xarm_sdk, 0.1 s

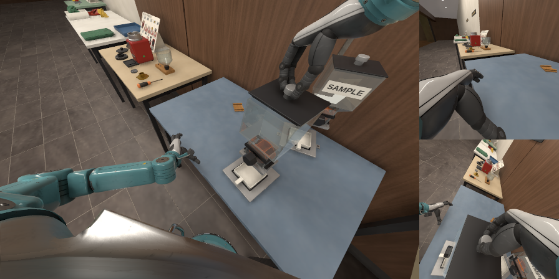R 443 -72 426, -14 2 -99, 86 49 -12, 19, tips 20 28 127, 22 63 124, 3 61 121. L 468 207 59, 54 -39 -75, -64 -77 -5, 96, tips 15 36 106, 21 -130 107, 4 -130 108. Base. Camera 138 21 587, 60 17 -78, 28 -96 0
right.set_servo_cartesian([443.0, -71.9, 426.1, -173.2, -4.8, 119.1])
right.set_gripper_position(169)
right.move_thumb(19.6, 28.3, 126.5)
right.move_index(22.2, 63.4, 123.9)
right.move_middle(2.8, 61.3, 121.5)
left.set_servo_cartesian([468.5, 207.3, 58.9, -175.9, -41.6, -42.4])
left.set_gripper_position(850)
left.move_thumb(15.2, 36.3, 106.5)
left.move_index(21.1, -129.8, 107.1)
left.move_middle(3.7, -130.0, 108.5)
base.move(0.0, 0.0, 0.0)

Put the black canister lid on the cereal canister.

right.set_servo_cartesian([442.4, -71.9, 419.0, -173.2, -4.8, 119.1])
right.set_gripper_position(38)
right.move_thumb(19.7, 60.0, 115.7)
right.move_index(20.6, 47.4, 117.8)
right.move_middle(4.9, 48.4, 115.0)
left.set_servo_cartesian([468.4, 207.3, 59.0, -175.9, -41.6, -42.4])
left.move_thumb(15.3, 36.8, 106.1)
left.move_index(21.2, -129.8, 107.1)
left.move_middle(4.5, -129.9, 108.7)
base.move(-0.2, -0.1, 0.0)
